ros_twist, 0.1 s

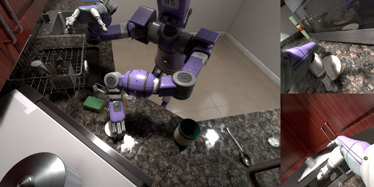R 501 -162 410, 63 76 -18, 77 -59 23, 96, tips 15 -12 123, 21 106 124, 4 106 125, -13 107 122. L 615 14 37, 12 -4 -99, -62 -78 -4, 96, tips 15 23 117, 21 -117 118, 4 -118 119, -12 -118 114. Camera 826 252 667, -55 -30 -78, -55 83 7

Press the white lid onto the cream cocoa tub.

right_twist: {linear: {x: 0.000, y: 0.000, z: 0.000}, angular: {x: 0.00, y: 0.00, z: 0.00}}
right_gripper: {position: 0.096}
right_thumb: {thumb_x: 0.000, thumb_y: 0.000, thumb_z: 0.000}
right_index: {index_x: 0.000, index_y: 0.000, index_z: 0.000}
right_middle: {middle_x: 0.000, middle_y: 0.000, middle_z: 0.000}
right_ring: {ring_x: 0.000, ring_y: 0.000, ring_z: 0.000}
left_twist: {linear: {x: -0.001, y: 0.013, z: -0.017}, angular: {x: 0.00, y: 0.00, z: 0.00}}
left_gripper: {position: 0.096}
left_thumb: {thumb_x: 0.000, thumb_y: 0.000, thumb_z: 0.000}
left_index: {index_x: 0.000, index_y: 0.000, index_z: 0.000}
left_middle: {middle_x: 0.000, middle_y: 0.000, middle_z: 0.000}
left_ring: {ring_x: 0.000, ring_y: 0.000, ring_z: 0.000}
